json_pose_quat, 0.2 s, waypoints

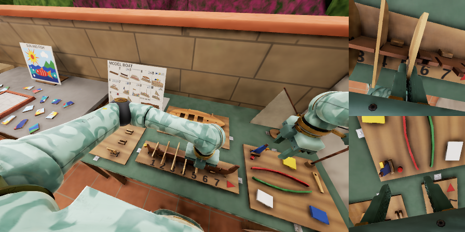R 453 -295 169, 0 0 -100, -100 -2 0, 55. L 341 -16 76, 0 0 -100, 1 -100 0, 4. Base. Head 17 47. Camera 139 23 572, 65 20 -73, 29 -96 0
{"right": {"position": [0.453, -0.295, 0.169], "rotation": [0.001, -0.714, 0.701, -0.001], "gripper": 0.055}, "left": {"position": [0.341, -0.016, 0.076], "rotation": [0.002, -1.000, -0.005, 0.002], "gripper": 0.004}, "base": [0.000, 0.000, 0.000], "head": [0.299, 0.824]}

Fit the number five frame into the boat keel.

{"left": {"position": [0.340, -0.015, 0.070], "rotation": [0.001, -1.000, -0.006, 0.002], "gripper": 0.000}}
